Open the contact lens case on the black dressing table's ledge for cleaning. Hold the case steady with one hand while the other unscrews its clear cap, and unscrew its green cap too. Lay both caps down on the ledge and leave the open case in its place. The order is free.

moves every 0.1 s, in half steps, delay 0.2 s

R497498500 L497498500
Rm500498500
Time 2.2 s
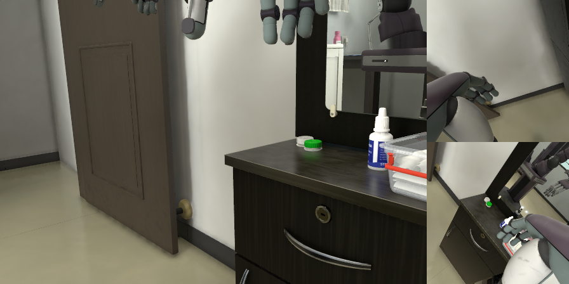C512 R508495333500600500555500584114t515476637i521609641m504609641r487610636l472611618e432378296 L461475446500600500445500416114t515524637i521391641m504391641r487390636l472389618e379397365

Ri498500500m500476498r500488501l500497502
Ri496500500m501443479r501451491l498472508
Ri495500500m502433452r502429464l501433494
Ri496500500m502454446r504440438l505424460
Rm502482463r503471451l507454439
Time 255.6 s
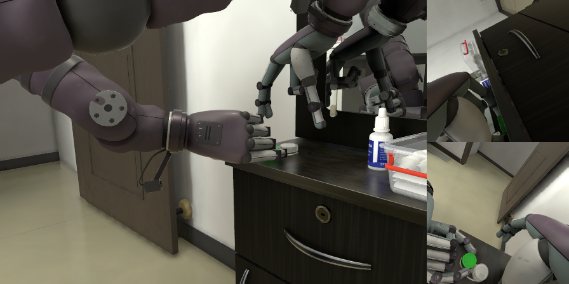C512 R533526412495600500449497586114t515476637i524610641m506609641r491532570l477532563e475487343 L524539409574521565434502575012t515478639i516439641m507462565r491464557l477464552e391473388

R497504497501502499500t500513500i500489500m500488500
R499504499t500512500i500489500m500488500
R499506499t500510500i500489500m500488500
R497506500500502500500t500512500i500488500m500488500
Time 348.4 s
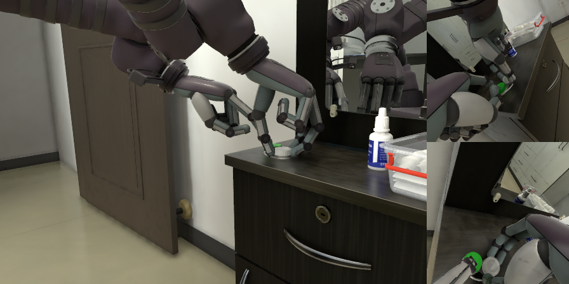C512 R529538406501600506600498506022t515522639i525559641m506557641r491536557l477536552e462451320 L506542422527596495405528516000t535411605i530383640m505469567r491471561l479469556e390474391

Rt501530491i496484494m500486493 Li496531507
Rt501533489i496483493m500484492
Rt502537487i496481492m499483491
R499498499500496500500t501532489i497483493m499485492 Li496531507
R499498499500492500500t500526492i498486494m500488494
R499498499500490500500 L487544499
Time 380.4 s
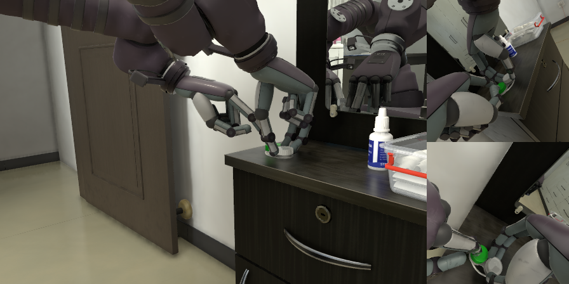C512 R528538408501600502588498548020t511526639i525557640m509563641r490537557l477535552e462451316 L507542423528596494406528517000t535411605i530382640m505469567r491471561l479469556e391475392

L487546502
Rt509541482
hold
Rt508540483m498474486
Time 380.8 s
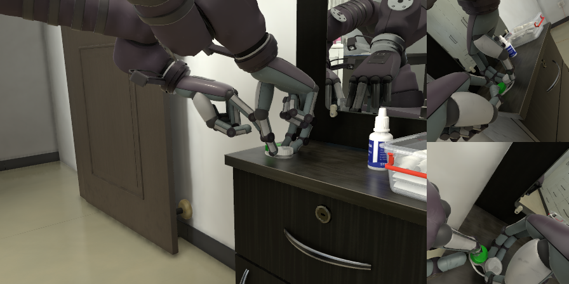C512 R528538408501600502588498548020t514526639i525557640m507563641r490537557l477535552e462451316 L507542423528596494406528517000t535411605i529382640m505469567r491471561l479469556e391476392

Rt502520494i497490496m499487495
Rt498500500i500501500m500501500
Rt498498500i500502500m499503500 L486546501
Rt499497500i500504500m500505500
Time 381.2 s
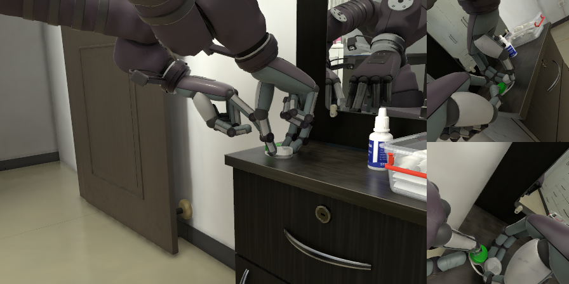C512 R528538407501600501588498548021t515525639i525558640m508562641r490537557l477535552e462451316 L507542423528596494406528517000t535411605i529382640m505469567r491471561l479469556e391476392

Rt500492500i500508500m500507500r500498504l500498503
Rt501492500i499508500r501498506l500498505
Rt501496500i499504501m499500500r501498506l500498505
R500500500t501500500m499496499r501499507l501499506
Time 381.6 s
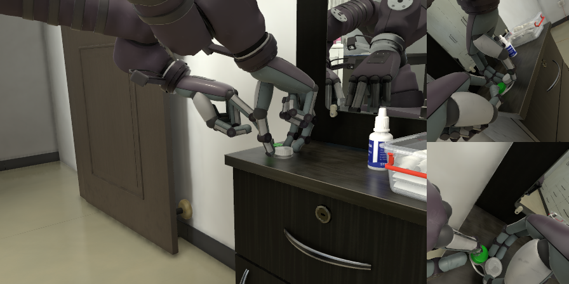C512 R528537408501600502588498548034t514519639i525565640m507569641r490536559l477534554e462451316 L507542423528596494406528517000t535411605i529382640m505469567r491471561l479469556e391475392

R501500499500502500500r500498506l501499505 L485544502
R501500496501508501500i500499500r500498505l501499504
R504500496501512501500t500501500r500499503l500499502 L485542502i496529506
R507498495501514501500r500499502
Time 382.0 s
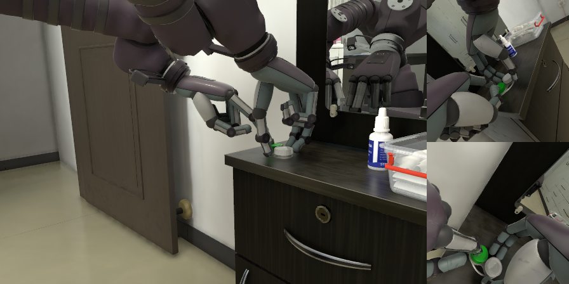C512 R528538407501600502588498547035t515517639i524567641m506567640r491533568l478532561e462451316 L507542423527596494405528517000t535411605i529382640m505469567r491471561l479469556e391475391

R506498497503520500500
R503498497503530500500
R501500499500546500500
R500500500500560500500 Li496530506
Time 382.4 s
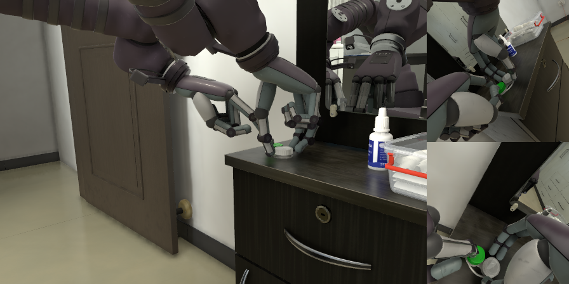C512 R529538407500600503592498539034t515517639i524566641m506566640r491532570l478532562e462451316 L507542423527596495405528517000t535411605i529381640m505469567r491471561l479469556e391475391

R499498501500570500500
R497498500500576500500 Li497531506
R497496500499570499500
R497500500499558499500e508522545 Li496531507
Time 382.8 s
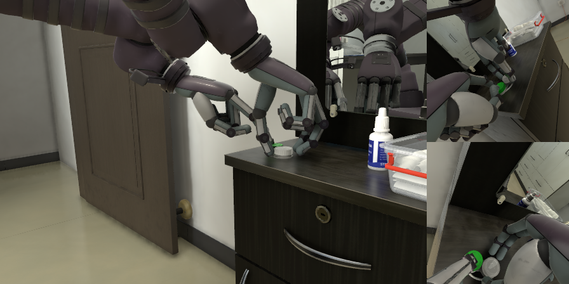C512 R529538407501600503600499508034t515517639i524566641m506566640r491532570l478532562e462451321 L507542423527596495405527517000t535411605i529381639m505469567r491471561l479469556e391475391

R497498500499540499500 Li496532507
hold
hold
hold
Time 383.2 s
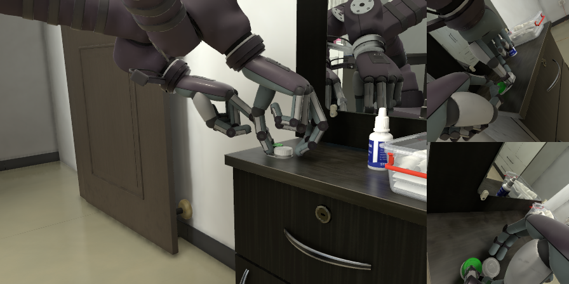C512 R529538407502600503597498475034t515517639i524566641m506566640r491532570l478532562e462455329 L507542423527596495405527516000t535411605i530381639m505469567r491471561l479469556e391475391

hold
R497500500500504500500t500505500i500494500m500496500
R497500500500508500500 Li496531507
Ri500494500m500496500
R499500499t500501500i500499499m500501500
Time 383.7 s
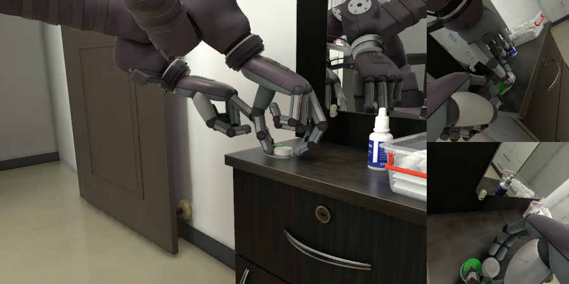C512 R529538407502600502597498474033t515518639i524565641m506566640r491532570l478532562e462455330 L507542423527596495405527516000t535411605i530381639m505469567r491471561l479469556e391475391

Rt501505499i499497498m500499499r500501499l500500499
R499500499500498500500t501509498i499496498m500497498r500500496l500500497 L486540501
R499500499500480500500t501511498i499494499m500495499
R500498497500458500500t501511498i499493498r500500496l500501497
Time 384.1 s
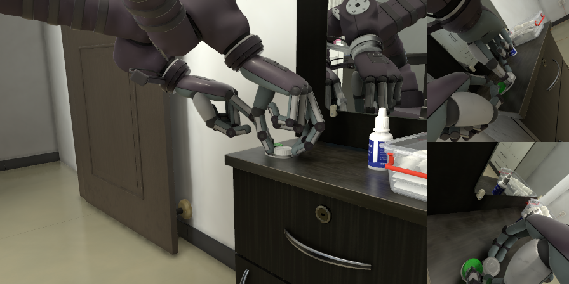C512 R529538407502600502596499471026t515521639i524561640m506563640r491532569l478532562e462455330 L507542423527596495405527516000t535411605i530381639m505469567r491471561l479469556e391475391

R500498497500432500500m500496499r500501496l500501497
R500498500500410500500t500511498i499493498m500496499l500501497 Li496531507
R500498500500398500500r500501497l500501497e497482429
R500498500501394499500t499511498r500501497l500501497 Li496530507
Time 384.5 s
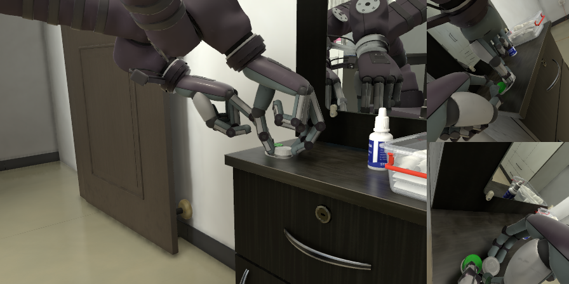C512 R529538407501600503600499501023t516522639i524561640m506560640r491533563l478533557e462452324 L507542423527596495405527516000t535411605i530381639m505469567r491471561l479469556e391475391

R499498499501406499500
R499498499501426499500r500501497l500501498
R500498500501452499500
Rt499508499i499495499m500497499
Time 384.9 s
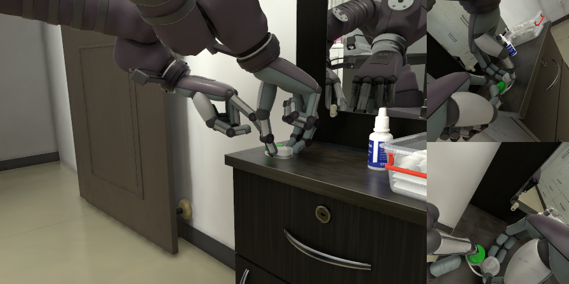C512 R529538407500600502588499547023t516523639i524561641m506561640r491534561l478534554e462451316 L507542423526596495405527516000t535411605i530381639m505469567r491471561l479469556e391475391

R500498500t500503500i500498500m500499500r500500501
Rt500499500i500501500m500501500l500499501
Rt500497500i500503500m500503500 Li496530508
Rt500496500i500505500m500505500
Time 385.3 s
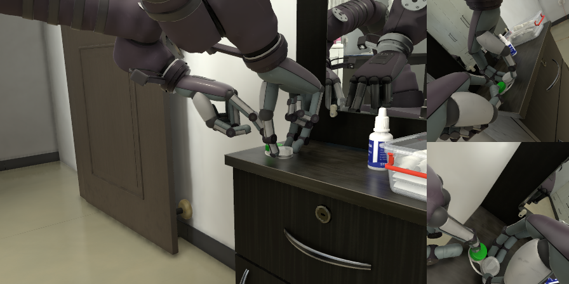C512 R529538407500600503580498560025t516522640i524561641m506561640r491534560l478534553e462451313 L507542423527596495405527516000t535411605i530381639m505469567r491471561l479469556e391475391

Ri500504500
Rr500499503l500499502 Li496529507
Rt499499500r500498506l500499505
Rr500499507l500499506
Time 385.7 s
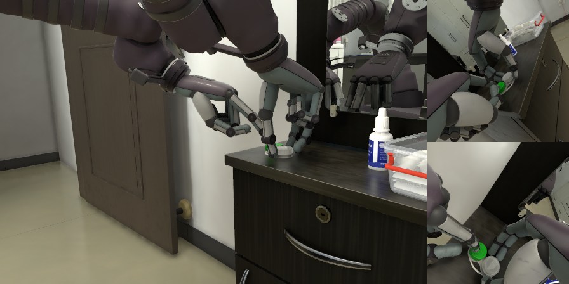C512 R529538407500600503580498560033t516518640i524566641m506566640r491534560l478533554e462451313 L506542423527596495405527516000t535411605i530381640m505469567r491471561l479469556e391475391

Ri499500500r500499506l500499505
R497498500500504500500l500500504
R497498500500520500500r500499502l500500502
R497498500500542500500r500500501
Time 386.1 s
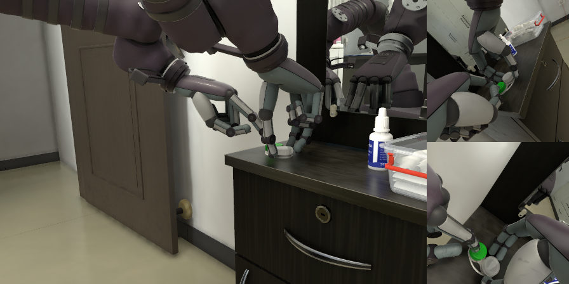C512 R529538407500600503580498560034t515518640i524566641m506566640r491532569l478532561e462451313 L506542423527596495405527516000t535411605i530381640m505469567r491471561l479469556e391475391

R497498500500568500500r500500501e496498531
R499498501500588500500
R499498501500602500500
R499498501500604497500 Li497530506
